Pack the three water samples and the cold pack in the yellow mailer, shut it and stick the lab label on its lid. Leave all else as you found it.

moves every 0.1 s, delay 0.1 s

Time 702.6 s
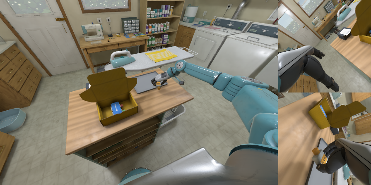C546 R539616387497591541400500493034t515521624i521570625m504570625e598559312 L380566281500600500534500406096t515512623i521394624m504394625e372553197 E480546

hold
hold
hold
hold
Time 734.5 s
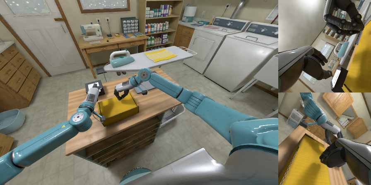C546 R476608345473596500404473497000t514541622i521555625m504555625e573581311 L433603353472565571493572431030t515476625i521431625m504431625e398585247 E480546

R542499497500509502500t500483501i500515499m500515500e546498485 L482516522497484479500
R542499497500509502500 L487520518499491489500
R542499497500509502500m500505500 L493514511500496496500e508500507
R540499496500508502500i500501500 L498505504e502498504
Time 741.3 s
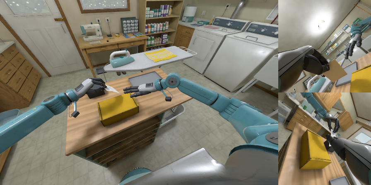C546 R503607343470595506406469516029t556604574i527643597m504653602e599578300 L454589346564558550457581460000t515458624i521447625m505445624e389571250 E480546

R500500500 L527511485505530498500
L520516488504522499500
R500501500 L510521492502512499500
R498508499 L500525494
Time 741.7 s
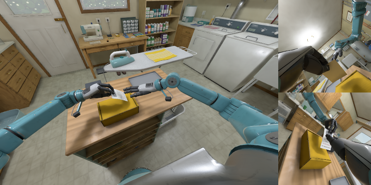C546 R503607343470595506406469516029t556604574i527643597m504653602e599578300 L464594339580553527449585483000t515458624i520448625m504446624e399573259 E480546

R495517498 L493526495
R493525497 L490525496
R493529496 L489523496
R493530496 L489521495500501500500
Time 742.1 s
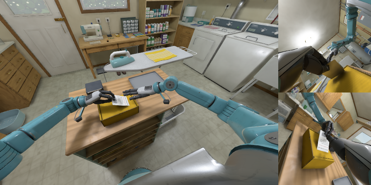C546 R501615342470595505406469516029t556604574i527643597m504653602e597582298 L461605337581553526450585484000t515458624i520448625m504446624e402577259 E480546

R493527496 L490519495
R494522497 L493513497
R495517498
R497512498
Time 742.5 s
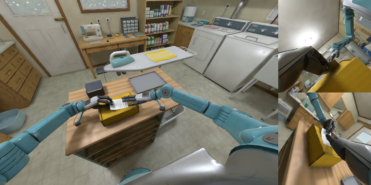C546 R498626341470595505406469516029t556604574i527643597m504653602e594586296 L458612335581553525450585485000t515458624i520448625m504446624e404579259 E480546

R498510499 Lt500493498i500506498
R499508500 Lt500497499i500502499m500501499
R499507499 Lt500501500i500499500m500499500
R500507499i500499501 Lt500501500m500498500
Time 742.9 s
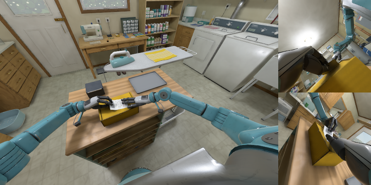C546 R497629341469595506407468516030t556604574i527644596m504655599e593588296 L458612335581553525449585485000t515458624i521447625m504446624e404579260 E480546

R500507500m500497504 L500499500t500502500i500498500m500497500
R500506500499500498500i500499502m500496505 L500498501499500501500t500503500i500498500m500497500
Rm500495506 L500498501499500502500t500507500i500494500m500494501
R500505500 L499498500499500504500t500509500i500494500
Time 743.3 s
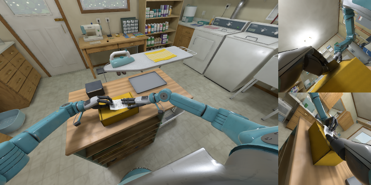C546 R497630341467594506407467516032t556604574i527645595m504657598e593588295 L458611336581554524449584484002t515461624i521445625m504443624e403578259 E480546

Rm500494507 L497499499498500506500t501509500i500495500m500497501
Ri500497504m500493508 L495499498498500507500t501507501
Ri500496504m500492509 L494498498498500508500t501504500
Ri499496505 L493498497497499509500t501500500i500499500
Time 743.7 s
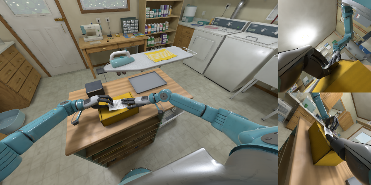C546 R497630341467594506407466516032t556604574i527645595m505656598e593588295 L456611335575561523441579483017t515471624i521439625m504439625e398575258 E480546

Rm499492509 L493498497497499509500t500498500
Ri499497503m499491510 L492499497497500508500t500497500
Ri499496504 L490498496498500507500
Rm499491510 L487497494499500504500
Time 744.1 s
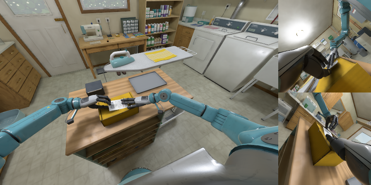C546 R497630341467594506407466516031t556604574i527644596m505655599e593588295 L453610333567571521432570479015t515469624i521438625m504439625e393570256 E480546

Rm499490511 L483494493
L482493492
Rm499490511 L484493493
L490496496
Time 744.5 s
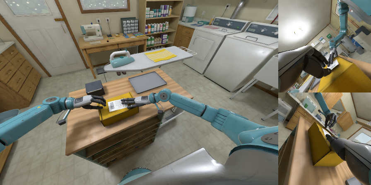C546 R496630341467594506407466516030t556604574i527644596m505655600e593588295 L446608330565573521430568479015t515468624i521438625m504439625e388568252 E480546

hold
Ri499497504m499489511
hold
hold
R503505500i500497503 L503508502
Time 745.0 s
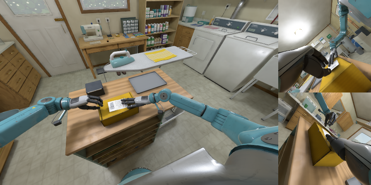C546 R496630341466594507407466516030t556604574i527643597m504654601e593588295 L444607329565573521430569479015t515468624i521438625m504439625e388567251 E480546

R503503500i500498502 L507516503
R502503500m499489510 L506516503
R503503500i500498502 L502510502
R506503502 L500506501
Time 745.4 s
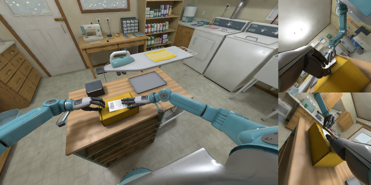C546 R496629341467594506407466516029t556604574i527642598m504653602e593588295 L446612330566573521431569479014t516467624i521438625m504439625e391570253 E480546

R509504504i500499501m499490510 L501505500
R504506504m499490510 L501504500t499504501
R496507503i500500499 Lt499505502
R486507498m498491509 Lt499506502
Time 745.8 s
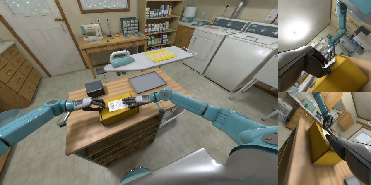C546 R497629342467594506407466515028t556604574i527642599m505652603e593588296 L446613330565573521430569479011t515464623i521438625m504439625e391570253 E480546

R478507493 Lt500507502
R473507490i499499501m499492508
R472506488m501492508 Lt499509502
R473506487m503492508 Lt499509502
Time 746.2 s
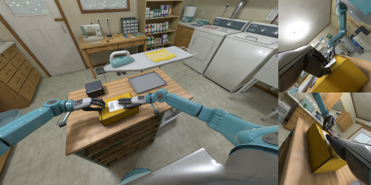C546 R488629340466594507408465516028t556604574i526642598m501652603e586591297 L446613330565573521430569479011t515464624i521438625m504439625e391570253 E480546

R476506488i500499501 Lt499510502
R484506487m504493507 Lt499511502
R493506485i501500501m505493507
R502506484 Lt499512502
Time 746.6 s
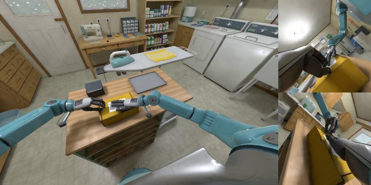C546 R480629335466594507408466517028t556604574i526641598m501652603e582594296 L446613330566573521431569479011t515465624i521438625m504439625e391570253 E480546

R510506484m506493508 Lt499512502
R518506492i501501499m506493508 L500504500499500501500t499513502
R524505500i501501499
R527505507 Lt499514503
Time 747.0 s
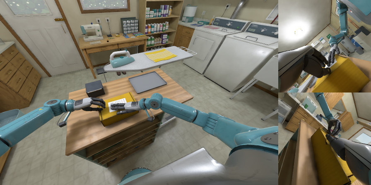C546 R485630330467594506407466516030t556604574i527644597m507654601e588593294 L446613330565573520430569479012t515466624i521438625m504439625e391570254 E480546

R529505510m500493508
R530505512 Lt499514503
R529504512 Lt499515502
R524503510m498493508
